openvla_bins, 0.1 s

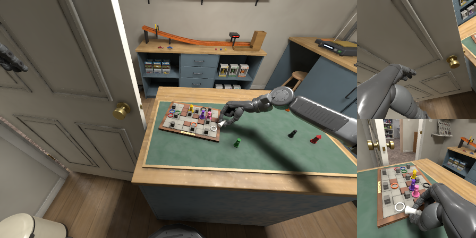R 199 13 588, -47 77 43, -58 -63 51, 3, tips 15 34 124, 16 58 125, 6 45 63, -10 43 56, -22 42 51. L -374 -85 277, -1 71 70, 14 70 -70, 96, tips 15 12 123, 21 -106 124, 4 -106 125, -13 -107 122, -28 -104 102. Base. Camera 1329, 1 -71 -70

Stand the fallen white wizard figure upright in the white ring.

131 127 128 137 133 121 0 128 128 128 128 128 128 128 128 128 128 128 128 128 128 128 128 128 128 128 128 128 255 128 128 128 128 128 128 128 128 128 128 128 128 128 128 128 128 128 128
